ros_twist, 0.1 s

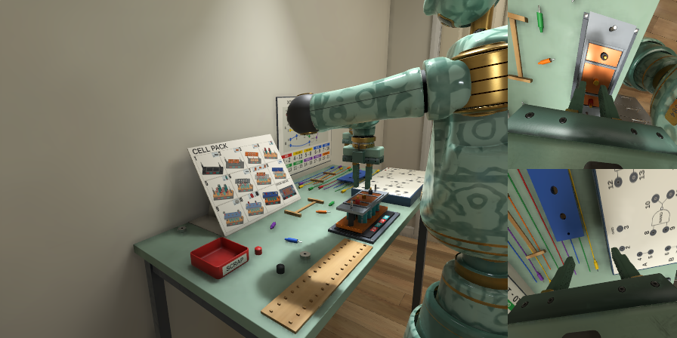R 440 -390 129, 0 0 -100, -99 14 0, 68. L 318 -24 128, 0 0 -100, -99 11 0, 24. Base. Camera 99 856 388, 57 -79 -22, -82 -58 -5

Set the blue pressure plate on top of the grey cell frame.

right_twist: {linear: {x: 0.047, y: -0.202, z: -0.059}, angular: {x: 0.05, y: -0.01, z: -0.12}}
right_gripper: {position: 0.081}
left_twist: {linear: {x: 0.069, y: 0.220, z: 0.018}, angular: {x: 0.00, y: 0.00, z: 0.00}}
left_gripper: {position: 0.024}
cmd_vel: {linear: {x: 0.000, y: 0.000}, angular: {z: 0.00}}
